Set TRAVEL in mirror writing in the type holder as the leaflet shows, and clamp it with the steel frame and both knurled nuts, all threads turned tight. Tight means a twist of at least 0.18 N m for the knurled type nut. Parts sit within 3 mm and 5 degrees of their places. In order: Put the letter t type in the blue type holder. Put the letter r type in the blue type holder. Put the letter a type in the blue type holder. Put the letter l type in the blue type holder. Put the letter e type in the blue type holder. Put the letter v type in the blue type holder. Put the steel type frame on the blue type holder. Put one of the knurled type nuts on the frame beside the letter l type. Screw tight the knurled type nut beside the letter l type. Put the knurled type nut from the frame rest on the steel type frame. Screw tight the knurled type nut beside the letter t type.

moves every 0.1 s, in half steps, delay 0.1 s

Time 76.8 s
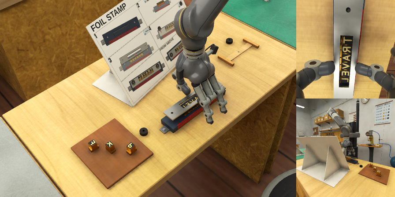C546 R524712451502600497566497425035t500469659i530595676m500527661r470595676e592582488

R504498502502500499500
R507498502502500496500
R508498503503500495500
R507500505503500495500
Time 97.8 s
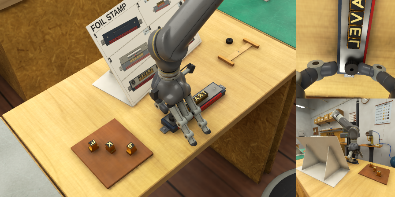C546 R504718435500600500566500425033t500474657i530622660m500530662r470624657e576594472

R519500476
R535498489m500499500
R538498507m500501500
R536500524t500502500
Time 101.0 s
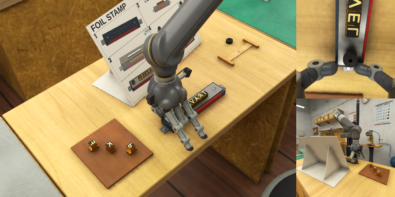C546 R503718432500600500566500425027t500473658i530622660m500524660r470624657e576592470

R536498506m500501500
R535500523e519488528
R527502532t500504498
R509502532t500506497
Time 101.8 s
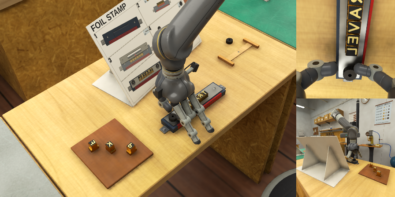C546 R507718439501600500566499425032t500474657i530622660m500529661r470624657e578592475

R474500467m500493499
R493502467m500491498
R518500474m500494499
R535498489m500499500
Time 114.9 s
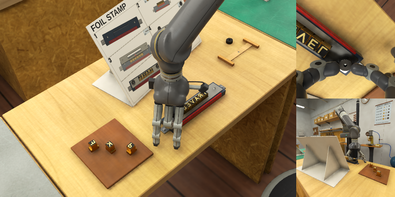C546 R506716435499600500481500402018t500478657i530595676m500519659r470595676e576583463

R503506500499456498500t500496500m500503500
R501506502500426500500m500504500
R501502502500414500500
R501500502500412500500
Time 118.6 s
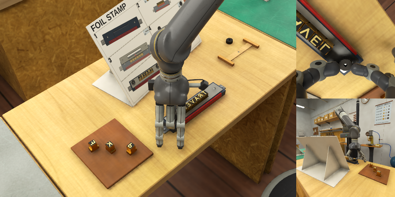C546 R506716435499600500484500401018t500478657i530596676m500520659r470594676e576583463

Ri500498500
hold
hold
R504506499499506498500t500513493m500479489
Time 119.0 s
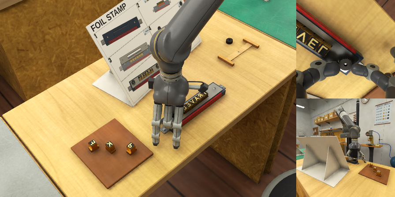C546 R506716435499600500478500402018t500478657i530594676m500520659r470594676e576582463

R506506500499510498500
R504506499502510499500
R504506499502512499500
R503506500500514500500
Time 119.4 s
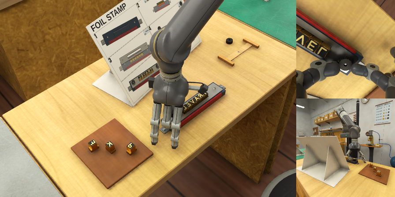C546 R506716435500600500471500404018t500478657i530594676m500520659r470594676e576582462

R503508500500514500500
hold
hold
hold
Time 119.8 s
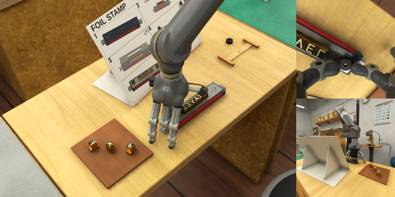C546 R506716435499600500465500406018t500478657i530594676m500519659r470594676e576581461

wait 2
Rt500507496m500489495
R503510500499498498500t500501500m500499500
R503510500499494498500t500498500m500501500
R503510500500482500500t500497500m500503500
R503508500500452500500t500496501m500503501
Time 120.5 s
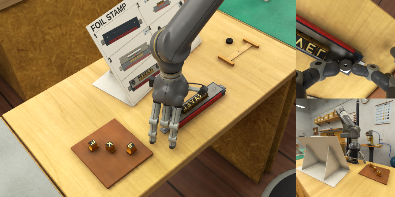C546 R506717435499600500471500404020t500477657i530594676m500520659r470594676e576582462

R503506500500430500500i500502499r500502499
R501502502500450500500i500504498m500502501r500504498
R500500500500482500500t500499500
hold
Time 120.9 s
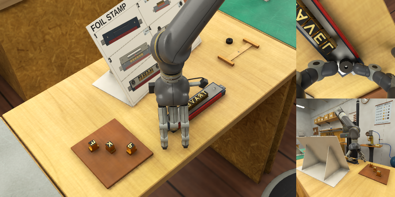C546 R507717435500600500505500400026t500475657i530597675m500524660r470597674e576585466

Ri500501500r500501500
Rt500504500i500527483m500496500r500527483
R502502499t500505500m500495500
R502502499500502500500t500505501i500521485m500500501
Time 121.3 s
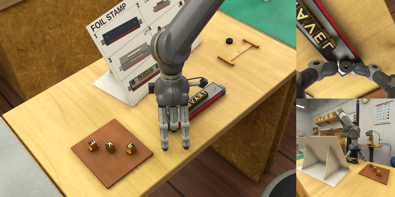C546 R507718435500600500505500400022t500477657i530617663m500522660r470618663e576585466

R501502502500504500500t500501500i500507494m500497499
R501502502500506500500t500506497i500497502m500488494r500497502
R502502499500514500500t500510494i500492506m500479488r500493506
R500502500500522500500t500512493m500477487r500492506
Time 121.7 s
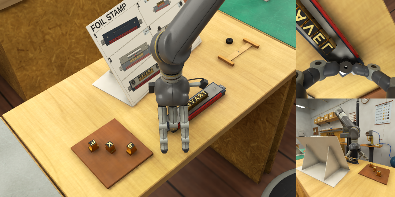C546 R507718435500600500498500400019t500478657i530620660m500521659r470620661e576584465

R501502502500526500500t500513493i500492506m500477487r500492506
R503500500500526500500i500492505m500477488r500492506
R503500500500516500500i500492505r500492505
Ri500492505r500492505
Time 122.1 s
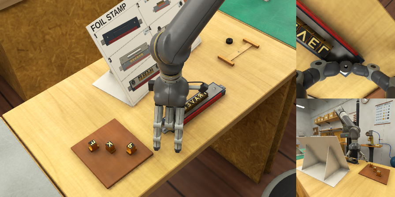C546 R506718435500600500482500402019t500478657i530610667m500520659r470611668e576583463

Ri500493504r500492505
Ri500494504r500492505
Rt500510495m500483491r500495503
Rt500503499i500501499m500494498r500501499
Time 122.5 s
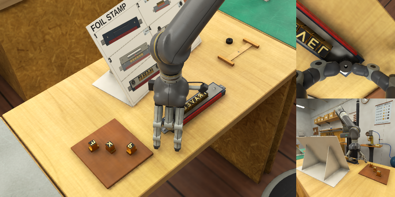C546 R506718435500600500482500402019t500478657i530603672m500520659r470602673e576583463

R504500499t500499500i500504498m500501500r500505497
R504498499t500498500m500502500
R503498500t500497500m500503500
R502492499t500496500m500503499
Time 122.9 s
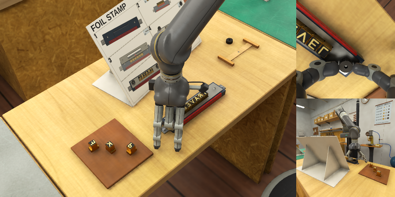C546 R507717435500600500482500402024t500476657i530607670m500523660r470606671e576583463

R501484502t500493500i500508494m500506500r500509494
R506476510500494500500i500513491m500504500r500514490
R514472525500484500500r500514490
R525476547500472500500t500498501i500510493r500510492
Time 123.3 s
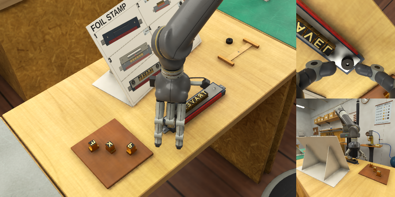C546 R508713438499600500488500401034t500470657i530618662m500528660r470618662e579579465

R539486567499460498500i500506495r500506495e539490567
R549496585499448498500e549498582
R555504598500440500500r500502498e556502584
R557508601500438500500i500504496e560506583
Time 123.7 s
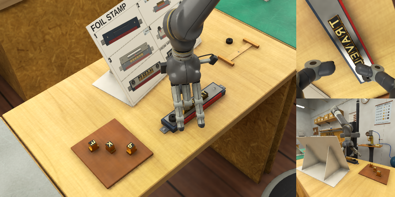C546 R519711455500600500526500403035t500469658i530621661m500528660r470624658e589578481

R559508600500438500500i500505496e565510582
R559508600500438500500e569514578
R557508601500438500500e574516574
R557508601500438500500i500501499e575522570
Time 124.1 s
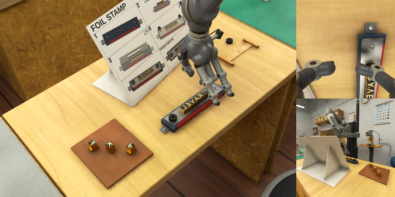C546 R532713478499600500568500427035t500469658i530625657m500528660r470624657e605580499

R559508600502438499500e579524564
R559508600502438499500
R557508601500438500500
R556508599500438500500
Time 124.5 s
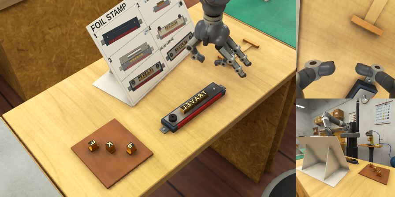C546 R545715500500600500595500468035t500469658i530625657m500528660r470624657e623586512

R559508600500438500500e585536543
R559508600500438500500e583542539
R558508598500438500500e579538530
R550508589500444500500e566536522
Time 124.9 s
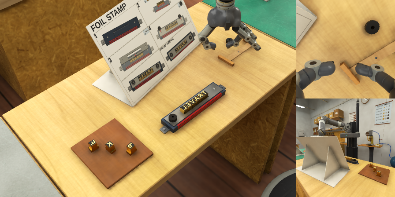C546 R558716522500600500599500516035t500469658i530625657m500528660r470624657e642595520

R542506574500454500500e554536517
R530504553502468499500
R520502533503480500500
R509500513
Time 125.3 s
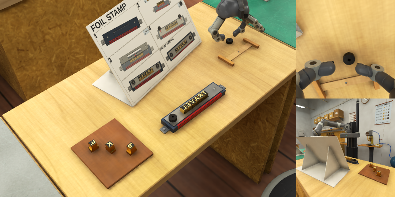C546 R565717535500600500591500542035t500469658i530625657m500528660r470624657e651600523

R503500503500498500500
hold
hold
R499500498
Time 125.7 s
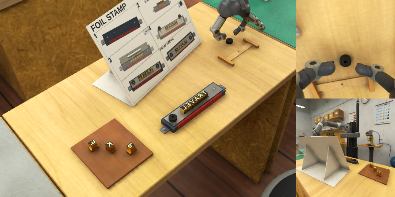C546 R565717535500600500590500543035t500469658i530625657m500528660r470624657e651600523

hold
hold
R499500498
hold
hold
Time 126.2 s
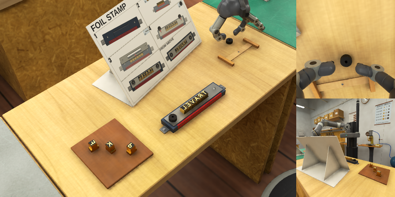C546 R565717535500600500590500543035t500469658i530625657m500528660r470624657e651600523

hold
R500504500500494500500
R500506500500488500500
R502512499500482500500
R503516500500478500500
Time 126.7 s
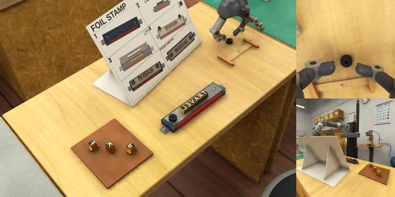C546 R565718535500600500588500548035t500469658i530625657m500528660r470624657e651602523

R500520500500482500500
R500522500
R500518500500498500500
R500508500
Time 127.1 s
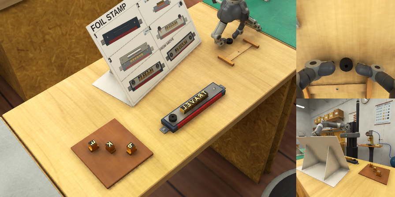C546 R565723535500600499582500557035t500469658i530625657m500528660r470624657e651605524

hold
R500502500
hold
hold
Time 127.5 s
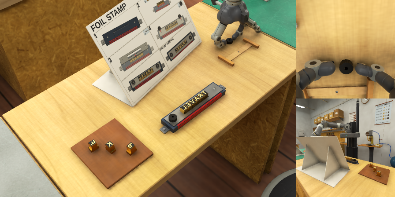C546 R565724535500600500582500557035t500469658i530625657m500528660r470624657e650606524

Rt500505500m500496501
Rt500512500m500489501
Rt500512500m500488500
Rt500501499i500499501m500498499r500499501
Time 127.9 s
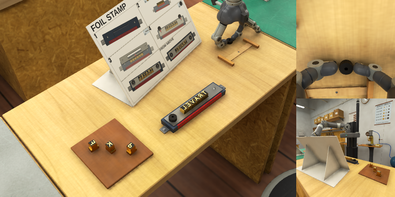C546 R565724535500600500582500557021t500477659i530625657m500521661r470624657e650606524

Rt500500498i500496503m500497497r500495504
Rt500502497i500493506m500493495r500493506
R500498500i500493506r500492506
R502492499t500505498i500492506m500492497r500492506
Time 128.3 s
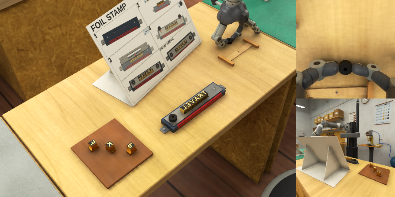C546 R565724535500600500582500557021t500476658i530620661m500521659r470619662e650606524

R500484497t500505498i500492506r500492506
R498474494i500492506r500492505e507488499
R494466484501502502500t500506498i500492505r500492505
R487466464500508500500i500492505r500492505
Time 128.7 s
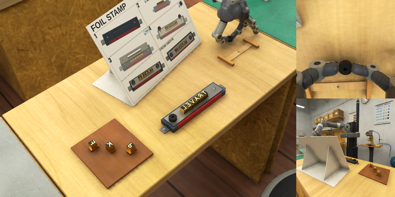C546 R565718533500600500582500557021t500476658i530610669m500520659r470609668e652602523

R479472439500514500500i500493504r500492505
R471484417500518500500i500492504m500492497r500492505
R469494403499520498500r500491504e451474486
R467496394499522498500i500494503r500493503e444478484
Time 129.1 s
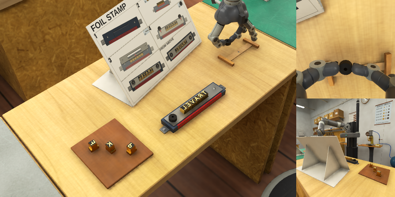C546 R559715516500600500589500545021t500477658i530600674m500521660r470599674e644595521

R464496394500524500500i500494503e441476480
R463498392500524500500e435478477
R466498392500522500500e433480473
R466498392500522500500e429480469
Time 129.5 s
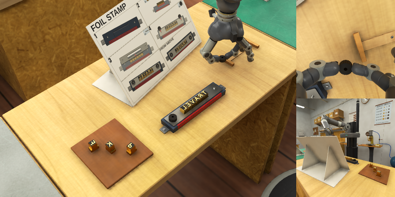C546 R551714492500600501596500528021t500477658i530595676m500521660r470595676e629589516

R466498395500522500500e428484465
R469498405497520500500
R474498420497518500500
R483498443500512500500
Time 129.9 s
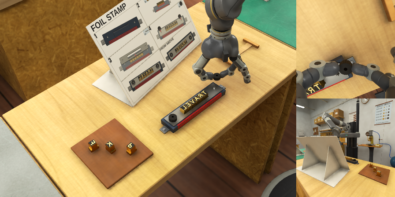C546 R544714471500600500599500512021t500477658i530595676m500521660r470595676e615586508

R490498464500508500500
R496498483
hold
hold
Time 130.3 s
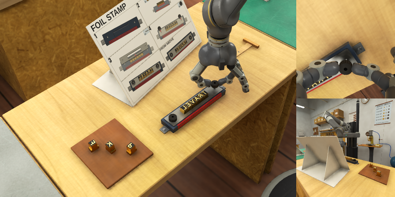C546 R543714466500600500600500509021t500477658i530595676m500521660r470595676e611585505

hold
R498502501
R500504503
R500506503
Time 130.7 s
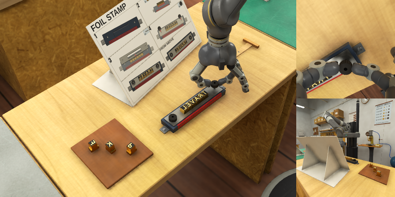C546 R543714467500600500600500509021t500477658i530595676m500521660r470595676e611586506

R501508502
R501510502
R500510500
R500508500e501510504
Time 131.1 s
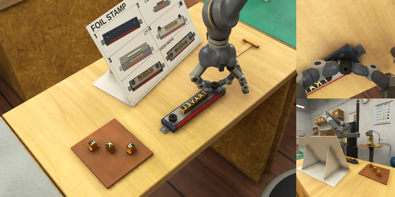C546 R543716467500600500600500509021t500477658i530595676m500521660r470595676e610587506

hold
R500502503
hold
hold
R499498498500508500500
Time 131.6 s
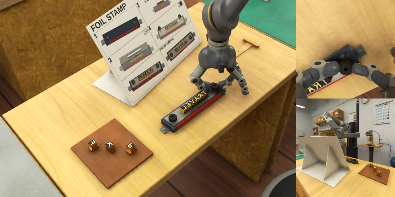C546 R543717467500600500600500509020t500477658i530595676m500521660r470595676e611588506

R497498497500522500500
R497498497500554500500
R499498498500586500500e486468478
R499498498500602500500
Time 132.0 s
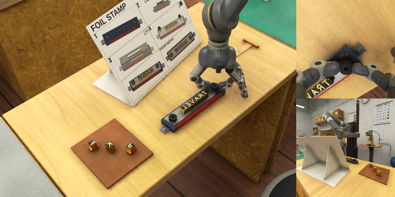C546 R543717467500600500598500479021t500478658i530595676m500521660r470595676e608583503

R499498498500608500500e479462466
R497498497500610500500
R497498497500610500500
R496498498500608500500e478466459
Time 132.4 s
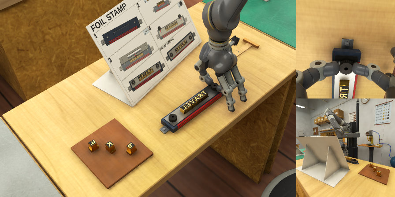C546 R543717467500600500551500414021t500478658i530595676m500521660r470595676e603575494

R496498498500604500500
R497498500500566500500
R497498500500524500500
hold
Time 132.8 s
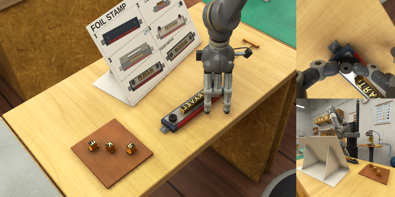C546 R543717466500600500492500400020t500478658i530595676m500521660r470595676e600570488

hold
R497502500500492500500t500502499m500495498
R497504500500478500500t500501500m500499500
R497504500500448500500t500499500m500501500
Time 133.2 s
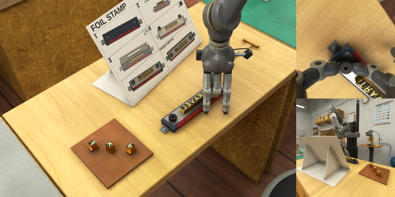C546 R543717466499600500496500400021t500477658i530595676m500521660r470595676e601571489

R497502500500420500500t500497500m500503500e517532538
R500502500499406498500t500497500m500503500
R500502500500410500500
R500500500500446500500
